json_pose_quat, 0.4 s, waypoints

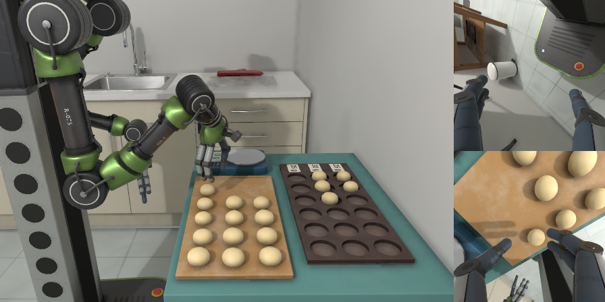R 399 -153 930, 1 0 -100, -57 -82 0, 56, tips 0 -37 145, 12 36 146, -12 36 147. L 147 129 713, 16 -63 -76, -19 74 -65, 126, tips 0 75 145, 12 -74 147, -12 -74 147. Base. Camera 383 -1051 1351, 5 93 -38, 100 -6 -2
{"right": {"position": [0.399, -0.153, 0.930], "rotation": [0.001, 0.954, -0.299, 0.005], "gripper": 0.056, "thumb": [0.000, -0.037, 0.145], "index": [0.012, 0.036, 0.146], "middle": [-0.012, 0.036, 0.147]}, "left": {"position": [0.147, 0.129, 0.713], "rotation": [0.043, -0.118, 0.931, -0.343], "gripper": 0.126, "thumb": [0.000, 0.075, 0.145], "index": [0.012, -0.074, 0.147], "middle": [-0.012, -0.074, 0.147]}, "base": [0.000, 0.000, 0.000]}

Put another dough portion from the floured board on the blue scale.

{"right": {"position": [0.375, -0.152, 0.919], "rotation": [-0.001, 0.956, -0.295, 0.001], "gripper": 0.057, "thumb": [0.000, -0.038, 0.145]}, "left": {"rotation": [0.042, -0.119, 0.931, -0.343]}}
